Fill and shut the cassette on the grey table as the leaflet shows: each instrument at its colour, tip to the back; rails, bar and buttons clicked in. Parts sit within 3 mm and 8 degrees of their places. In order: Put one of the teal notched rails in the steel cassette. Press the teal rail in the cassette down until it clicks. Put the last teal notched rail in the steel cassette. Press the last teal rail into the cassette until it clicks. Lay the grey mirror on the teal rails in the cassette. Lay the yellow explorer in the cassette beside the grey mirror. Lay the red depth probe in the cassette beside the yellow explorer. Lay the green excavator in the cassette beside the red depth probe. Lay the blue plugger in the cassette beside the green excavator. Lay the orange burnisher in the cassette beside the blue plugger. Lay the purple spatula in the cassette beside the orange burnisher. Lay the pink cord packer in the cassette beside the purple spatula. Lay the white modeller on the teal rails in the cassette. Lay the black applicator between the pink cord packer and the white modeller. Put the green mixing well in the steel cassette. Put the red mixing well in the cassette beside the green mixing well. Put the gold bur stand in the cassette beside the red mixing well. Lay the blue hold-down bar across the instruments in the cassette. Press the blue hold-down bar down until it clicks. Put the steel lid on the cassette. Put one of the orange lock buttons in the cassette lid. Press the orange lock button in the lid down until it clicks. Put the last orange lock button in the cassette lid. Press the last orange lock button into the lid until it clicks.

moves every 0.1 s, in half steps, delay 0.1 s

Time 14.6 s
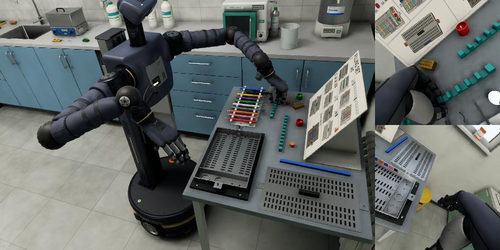C538 R468653418500600500586500448096t515488623i521606624m504606625r487607622l472604602e372634431 L584699538491599504409490540010t515471625i515436625m506456574r490459566l478461559e545645624

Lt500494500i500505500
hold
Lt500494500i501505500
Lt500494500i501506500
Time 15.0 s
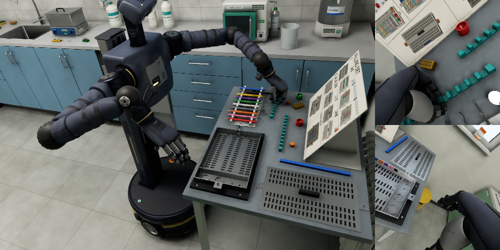C538 R468653418500600500586500448096t515488623i521606624m504606625r487607622l472604602e372634431 L584699537491599504409490540003t515466625i516440626m506456574r490459566l478461559e545645624

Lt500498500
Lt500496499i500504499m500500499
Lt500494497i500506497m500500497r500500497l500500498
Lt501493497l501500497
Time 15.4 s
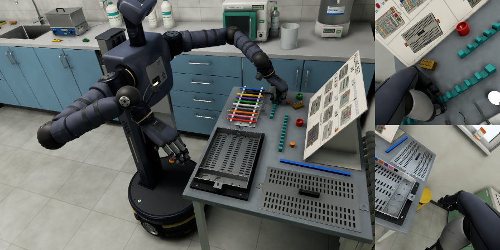C538 R468653418500600500586500448096t515488623i521606624m504606625r487607622l472604602e372634431 L584699537491599504409490540001t515465625i516442626m506456573r490459565l478461559e545645624

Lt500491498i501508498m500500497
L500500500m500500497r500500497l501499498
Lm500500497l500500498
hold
